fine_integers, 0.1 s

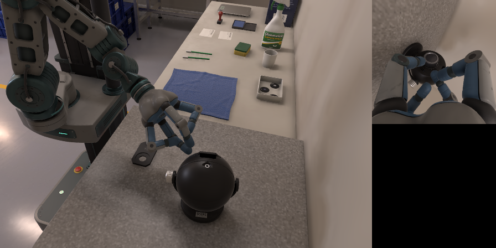R 245 537 129, 39 82 -41, 38 27 89, 24, tips 0 -41 158, 21 0 124, 0 2 152, -21 0 124. Camera 687 641 594, -72 -19 -66, -28 96 3
24494,53669,12893,8371,24051,16301,2365,0,-4095,15760,2114,0,12408,0,170,15152,-2115,0,12407

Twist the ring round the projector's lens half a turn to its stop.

23804,54351,11769,6203,21642,16795,2367,0,-4164,15726,2080,0,12486,0,235,15132,-2080,0,12486
